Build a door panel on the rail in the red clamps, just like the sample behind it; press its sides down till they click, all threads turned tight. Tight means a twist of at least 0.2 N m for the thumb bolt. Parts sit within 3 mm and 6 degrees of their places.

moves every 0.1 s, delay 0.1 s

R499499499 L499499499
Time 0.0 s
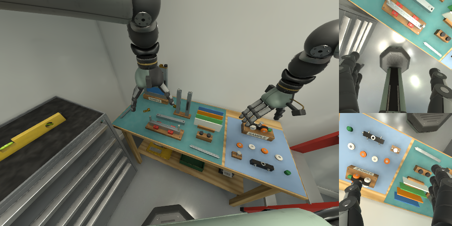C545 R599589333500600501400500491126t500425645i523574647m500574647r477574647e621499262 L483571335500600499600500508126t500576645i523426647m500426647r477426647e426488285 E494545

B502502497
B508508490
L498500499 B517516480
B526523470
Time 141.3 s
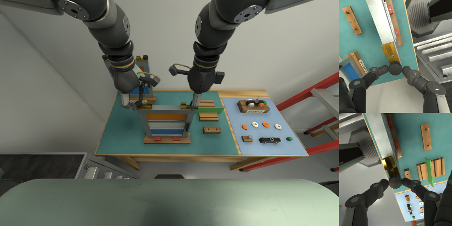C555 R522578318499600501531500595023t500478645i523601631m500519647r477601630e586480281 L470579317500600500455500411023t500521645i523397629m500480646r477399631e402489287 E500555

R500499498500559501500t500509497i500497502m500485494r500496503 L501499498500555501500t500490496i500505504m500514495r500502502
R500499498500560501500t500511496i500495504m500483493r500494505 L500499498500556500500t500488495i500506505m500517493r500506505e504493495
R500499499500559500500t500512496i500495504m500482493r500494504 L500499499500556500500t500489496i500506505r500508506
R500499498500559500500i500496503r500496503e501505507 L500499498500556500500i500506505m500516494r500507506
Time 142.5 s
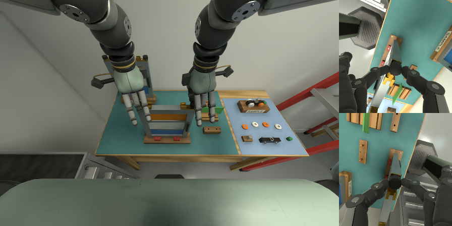C555 R522579318499600501520501402019t500480645i523589640m500517646r477587641e590489290 L470579317500600500480500598019t500519644i523417642m500482646r477414642e405483282 E500555

R500499499501559500500e500502502 L499499499500555501500
R500499499500559500500e498496497 L499499499501555501500e500502503
R500499499500558501500 L499499499501554500500
R500499499500558500500e501503503 L499499500500555500500
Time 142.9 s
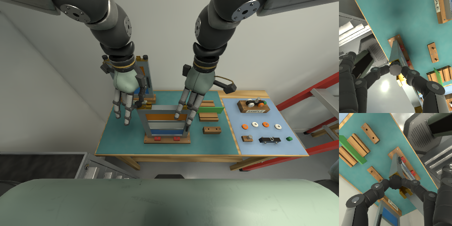C555 R522579318499600501437500423019t500480645i523589640m500517646r477589640e590490290 L470579317499600500559500581019t500519644i523421645m500482646r477414642e405483281 E500555

R501499499500559500500e499499500 L500499500500555500500e501500501
R500499499500559500500e498496497 L500499499500554500500e498503504
R500499499500559500500 L499499500501555500500
R501499499500559500500e501504504 L500499500501556500500
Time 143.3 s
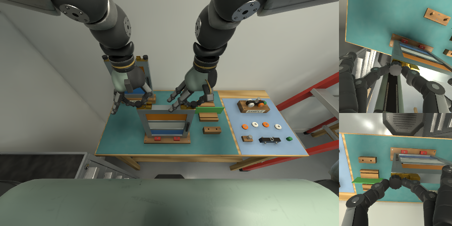C555 R522579318499600501401499488019t500480645i523589640m500517646r477589640e591490290 L470579317500600500597500522019t500520644i523422645m500483646r477414642e405483282 E500555

R501499499501558500500e500502501 L500499499500555500500e502500500
R500499499501558500500e498496497 L500499499500555501500e500503504
R500499499500555500500 L500499500500555500500
R501499499500535500500e500500501 L501499499500555500500
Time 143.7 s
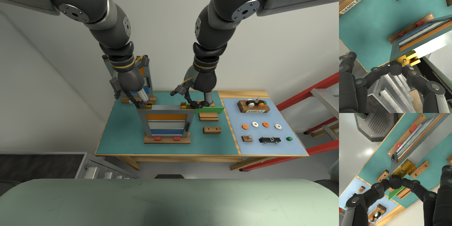C555 R522579318499600501436499577019t500480645i523589640m500517646r477589640e591490290 L470579317500600500576500435019t500520644i523422645m500483646r477413642e405483281 E500555

L501499499500552500500
R501499499500502500500 L500499499501533500500
hold
hold
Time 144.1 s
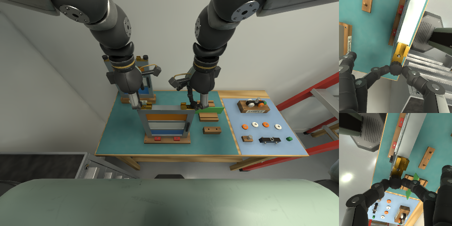C555 R522579318500600501462499593019t500480645i523589640m500517646r477589640e591490291 L470579317500600500517500401019t500520644i523422645m500483646r477413642e406482280 E500555

L501499499500500500500
Rt500508497m500487495 Lt500491497m500512495r500498499
R500498499t500503499m500495499 L501498499t500497499m500504499r500499500
R500496499500496500500t500499500m500501500 L501496499500496500500t500501500m500499500
R501494499500475500500 L500494499500476500500e501500499
R501492498500453500500 L500492499500454500500t500501500e499501501
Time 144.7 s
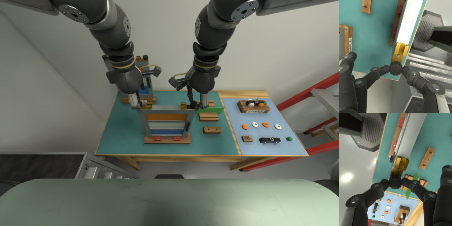C555 R522578318500600501462499592021t500479645i523589640m500518647r477589640e591490290 L470579317500600500516500401021t500520645i523422645m500482646r477413641e406482280 E500555

R500494498500444500500t500499500m500501500 L500494498500443500500m500499500e498504505
R500498498500442500500t500497500m500503500 L500498498500441500500t500503500i500494497m500496500r500496497e497506507
R500500499500441500500i500505496m500504500r500505496 L500500499500441500500i500486492r500490493
R500500500500441500500i500507495r500507495e496493494 L500500499500441499500i500486492r500492494
